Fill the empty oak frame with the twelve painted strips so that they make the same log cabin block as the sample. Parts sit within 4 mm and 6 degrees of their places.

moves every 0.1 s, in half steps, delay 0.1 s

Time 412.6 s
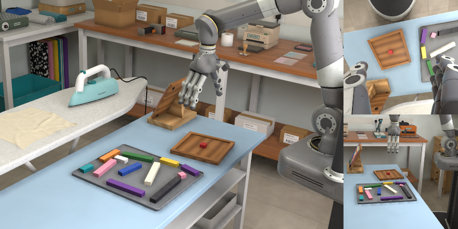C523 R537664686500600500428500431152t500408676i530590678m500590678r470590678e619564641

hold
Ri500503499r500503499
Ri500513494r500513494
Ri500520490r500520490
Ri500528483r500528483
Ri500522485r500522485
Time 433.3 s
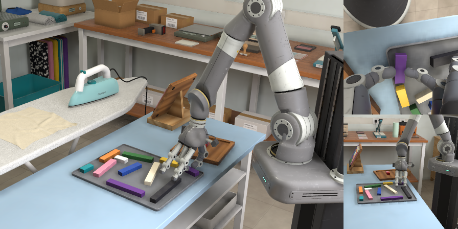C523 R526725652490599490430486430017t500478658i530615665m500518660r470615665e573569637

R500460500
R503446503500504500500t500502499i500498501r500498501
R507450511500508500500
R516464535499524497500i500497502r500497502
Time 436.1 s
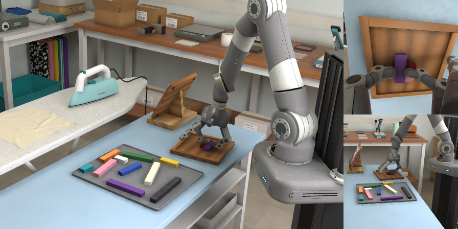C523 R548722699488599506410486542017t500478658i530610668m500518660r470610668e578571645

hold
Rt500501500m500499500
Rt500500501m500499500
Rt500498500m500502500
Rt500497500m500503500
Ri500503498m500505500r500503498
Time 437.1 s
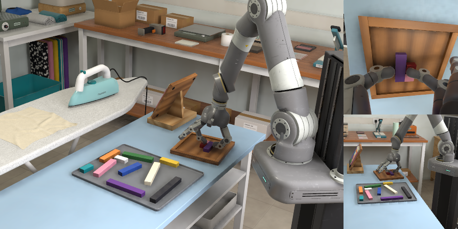C523 R548722699488599506410486542024t500475658i530617663m500523660r470617663e578571645

Ri500504497r500504497
hold
hold
R498490499i500501499r500501499
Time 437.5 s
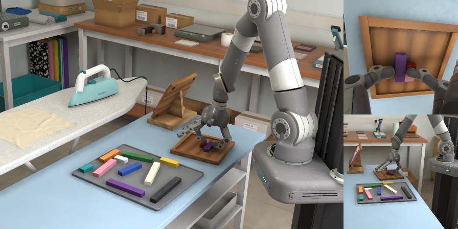C523 R548722699488599506410486542025t500475658i530624658m500523660r470624658e578571645

R498478499
R487470496499492502500
R466472489499478502500
R437478479500458500500
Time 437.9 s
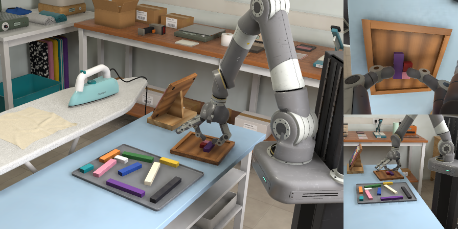C523 R546717698487599506409486538025t500475658i530625657m500523660r470625657e580569642

R407486469499438497500
R386494462498426499500
R379498459500420500500
R381500458500420500500
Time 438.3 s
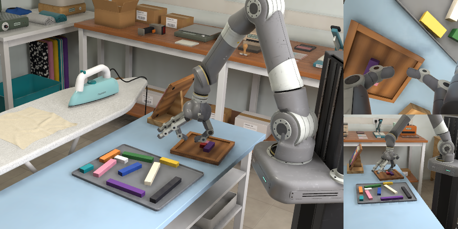C523 R525714691487599499401487490025t500475658i530625657m500523660r470625657e576570642

R379500458499420502500
R379502459499420502500
R379506459499420502500
R384512461499424502500
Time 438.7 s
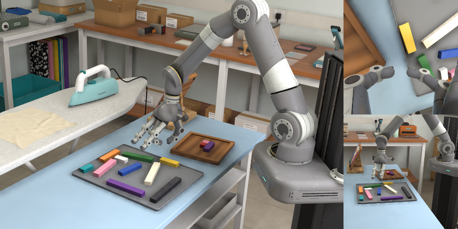C523 R498715681490599491426487434025t500475658i530625657m500523660r470625657e565576646

R394518465499430502500
R417518472499446502500
R451514484499468502500
R479506493499486502500
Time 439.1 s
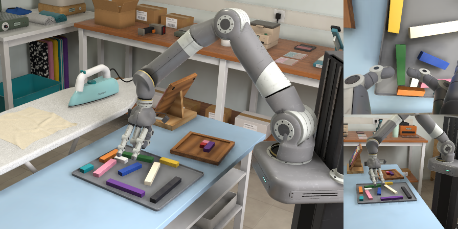C523 R477718674496599487464486408025t500475658i530625657m500523660r470625657e552587652

hold
hold
R500500500502500501500
hold
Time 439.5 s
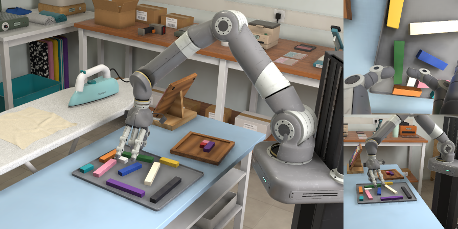C523 R476719674495599487467486406025t500475658i530625657m500523660r470625657e550589653

R500500500500500500500
R500506500
R500516500
R500524500
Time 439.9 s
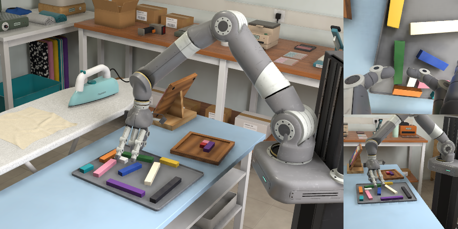C523 R476720674495599487468486406025t500475658i530625657m500523660r470625657e550589652

R500524500
R500520500
R500512500
R500508500
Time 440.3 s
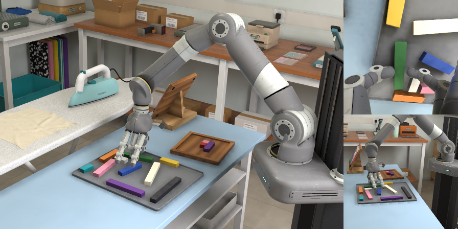C523 R476724674496599487468486406025t500475658i530625657m500523660r470625657e548591654

hold
hold
hold
Rt500504500m500496500
Rt500505500m500495500
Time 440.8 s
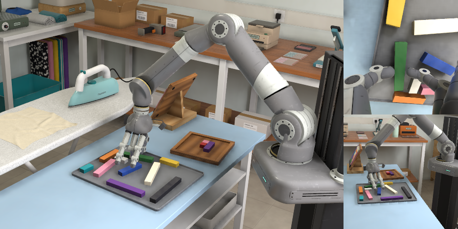C523 R476725674495599487468486406025t500475658i530625657m500523660r470625657e548592654

Rt500505500m500495500
Rt500504500m500495500
Rt500499499m500498499
Rt500500499i500496504m500497498r500496503
Ri500494505r500494505
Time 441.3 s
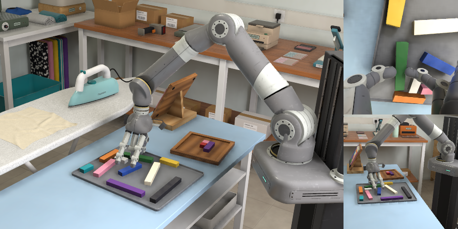C523 R476725674495599487468486406017t500478658i530625657m500519661r470625657e548592654

Rt500502499i500493506m500496498r500493506
Ri500495504r500492506
Ri500494504r500493505
Rr500495504
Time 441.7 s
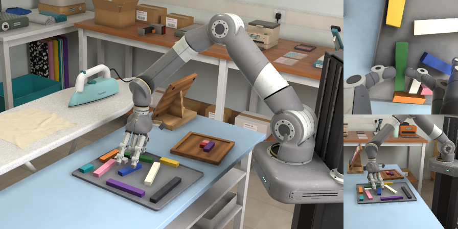C523 R476725674495599487468486406017t500478658i530618663m500518660r470616664e548592654

R500496500i500495503r500496503
R500474500
R502450501
R510444501500506500500
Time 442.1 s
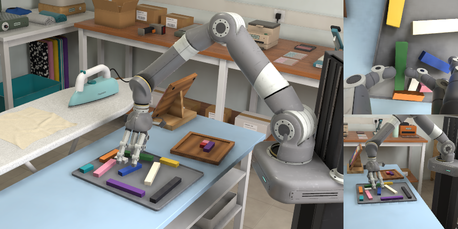C523 R476721674495599487468486406017t500478658i530612666m500518660r470611668e549591653

R523454506500514500500i500499501m500497499
R554470516500532500500
R585480524498552499500
R606490529498564499500
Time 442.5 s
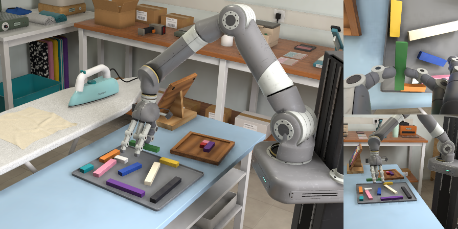C523 R484713676493599488451486414017t500478658i530611667m500518660r470611668e556583650

R614496530500570500500
R620500532501572498500
R620500534499572497500
R618500533498572499500
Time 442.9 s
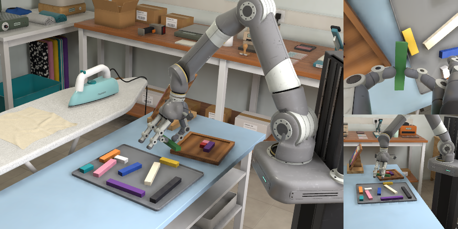C523 R510712683488599493414486451017t500478658i530611667m500518660r470611668e569573644

R618500531500572500500
R620502532501572498500
R618508531501572498500
R610516530499566497500
